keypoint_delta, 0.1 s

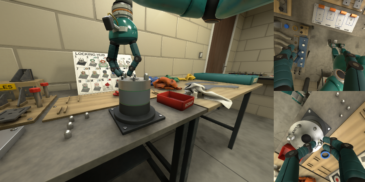R -42 17 314, 0 100 0, -96 0 29, 17, tips 0 -17 145, 12 17 146, -12 16 146. L -460 -244 -171, 0 100 0, 77 0 64, 126, tips 0 75 145, 12 -74 147, -12 -74 147. Base. Head -40 15. Camera 1018, 0 26 97, 100 0 0

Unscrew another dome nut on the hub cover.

R500499499493500481505500519t500499500i500500500m500499500 L500499500501501500500501500 B500500500
